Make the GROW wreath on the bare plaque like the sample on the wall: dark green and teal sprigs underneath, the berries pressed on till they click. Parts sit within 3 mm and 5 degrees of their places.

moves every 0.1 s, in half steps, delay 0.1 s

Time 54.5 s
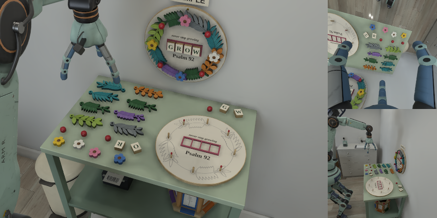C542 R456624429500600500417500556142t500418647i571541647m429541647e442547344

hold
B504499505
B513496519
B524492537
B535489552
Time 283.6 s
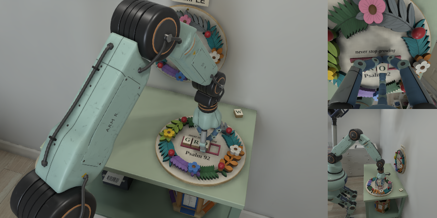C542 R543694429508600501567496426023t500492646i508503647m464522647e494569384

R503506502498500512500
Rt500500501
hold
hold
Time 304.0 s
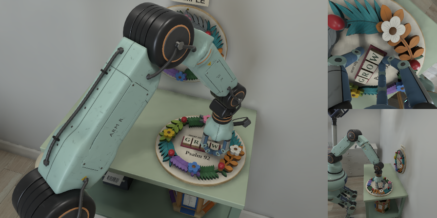C542 R548694417498600501469500405031t500444648i506504647m493503647e500570379

Rt500504500i499501499
Ri501501499
Rm501500500
Rt500501500i501500500
hold
Rm501501501
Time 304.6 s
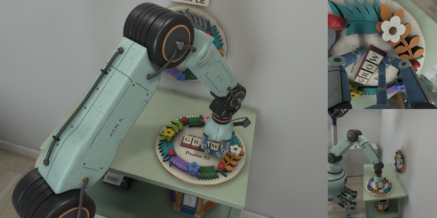C542 R548694417498600501469500405030t500446647i508504646m493503647e500570379

hold
R499500497m501502500
R499498493m501503500
R498486495i499500500m500503500
R499472497m500501499
R500462500t500501499m500499499
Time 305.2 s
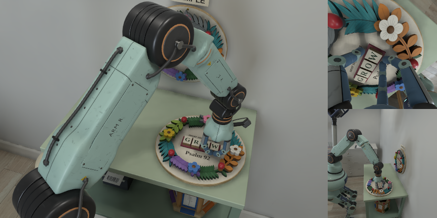C542 R548693416498600501469500405031t500446647i508504647m493505647e500568378

R500460500t500501500
R500474500m500499500
hold
hold
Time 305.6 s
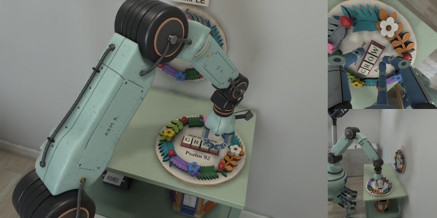C542 R548686416498600501469500405030t500447647i508504647m493505646e497565376

R500500500
Rt500516500i512507501m487507501
R498494499t500504499i530518500m470517500
R498490499t500498500i536521500m464521500
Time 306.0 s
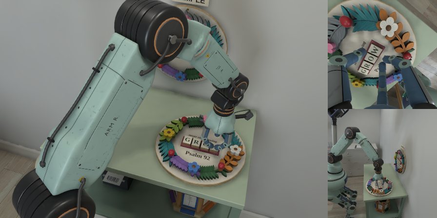C542 R548685416498600501469500405032t500454647i512507647m488507647e497565376

R498490499
R499490497t500495500
R497488496
R495486497
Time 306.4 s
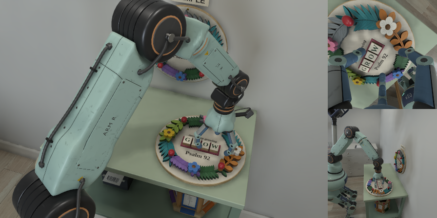C542 R547683416498600501469500405085t500448647i543525647m457525647e496564375

R491482495
R491476492
R489474491
R487476490
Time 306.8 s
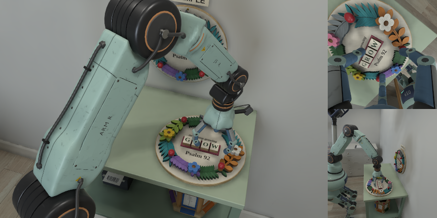C542 R545678414498600501469500405087t500448647i545526647m455526647e493561373

R487476490
R487474490498500499500
R485472489
R483472486
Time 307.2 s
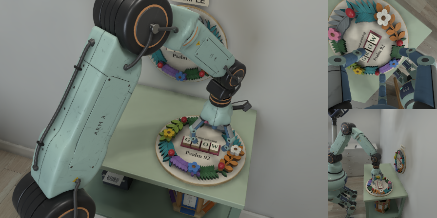C542 R542673412499600501469500405087t500448647i545526647m455526647e489557370

R483472486500500500500
R482472487
R484474488
R484474488
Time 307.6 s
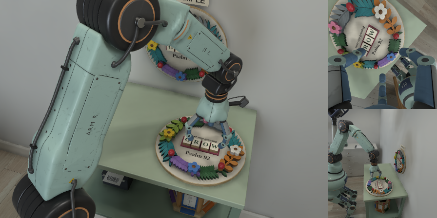C542 R538667409499600501469500405087t500448647i545526647m455526647e484553366

R485476487498500499500
R485478487
R485480489
R487480490
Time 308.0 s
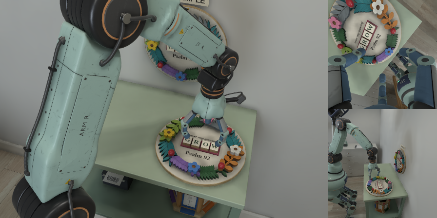C542 R535661406500600500469500405087t500448647i545526647m455526647e479549362

R489484491
R491488495
R493492496
R494494494
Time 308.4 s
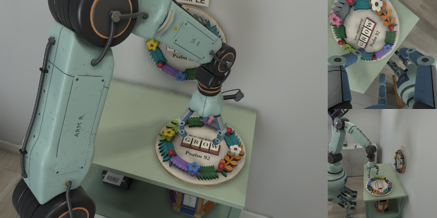C542 R533658405500600500469500405087t500448647i545526647m455526647e476548360

R496494495
R495494497
hold
hold
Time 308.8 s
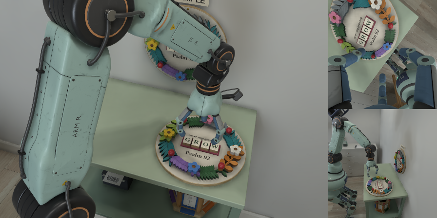C542 R532657404500600500469500405087t500448647i545526647m455526647e475547359

hold
hold
hold
hold
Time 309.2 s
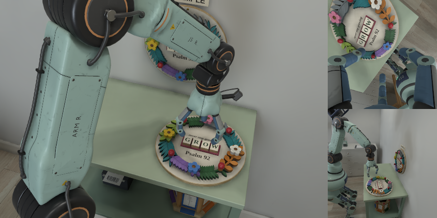C542 R532657404500600500469500405087t500448647i545526647m455526647e475547358

hold
hold
hold
hold
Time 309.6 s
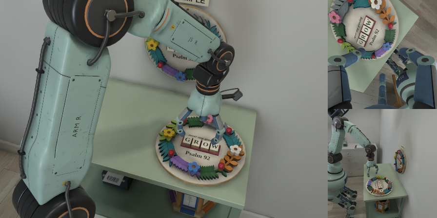C542 R532657404500600500469500405087t500448647i545526647m455526647e475547359

done
